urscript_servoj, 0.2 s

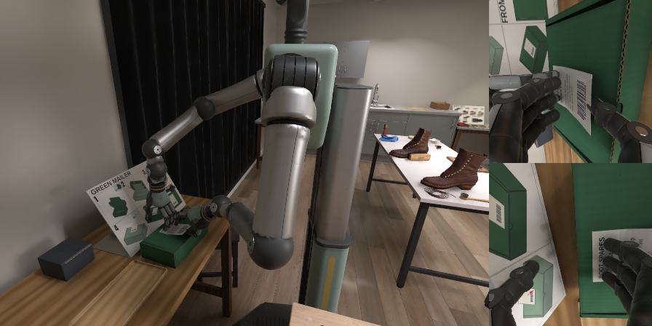R joints 70 6 -107 61 -62 -13 -19, 554 -32 91, 7 -1 -100, -96 27 -7, 77, tips 0 -48 145, 23 47 146, 0 47 147, -23 47 147. L joints 3 27 -69 103 33 -36 21, 435 -1 103, 72 -33 -61, -55 26 -79, 35, tips 0 29 144, 23 -20 147, 0 -24 146, -23 -20 147. Torso joints 922. Base. Camera 115 808 688, 9 -93 -36, -99 -11 1
servoj([1.2159, 0.1062, -1.8618, 1.0719, -1.0822, -0.2251, -0.3231]) # right
rq_move(99) # right
set_thumb([0.000, -0.048, 0.145]) # right
set_index([0.023, 0.047, 0.146]) # right
set_middle([0.000, 0.047, 0.147]) # right
set_ring([-0.023, 0.047, 0.147]) # right
servoj([0.0524, 0.4787, -1.2104, 1.7954, 0.5740, -0.6280, 0.3636]) # left
rq_move(184) # left
set_thumb([0.000, 0.029, 0.144]) # left
set_index([0.023, -0.020, 0.147]) # left
set_middle([0.000, -0.024, 0.146]) # left
set_ring([-0.023, -0.020, 0.147]) # left
set_torso([0.922])
set_base([0.000, 0.000, 0.0000])

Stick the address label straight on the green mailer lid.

servoj([1.2048, 0.1093, -1.8740, 1.0805, -1.0585, -0.2558, -0.3174]) # right
set_index([0.023, 0.047, 0.147]) # right
set_ring([-0.023, 0.046, 0.147]) # right
servoj([0.0507, 0.4821, -1.2104, 1.8018, 0.5725, -0.6367, 0.3631]) # left
rq_move(178) # left
set_thumb([0.000, 0.025, 0.147]) # left
set_middle([0.000, -0.029, 0.147]) # left
set_base([0.000, 0.000, -0.0001])
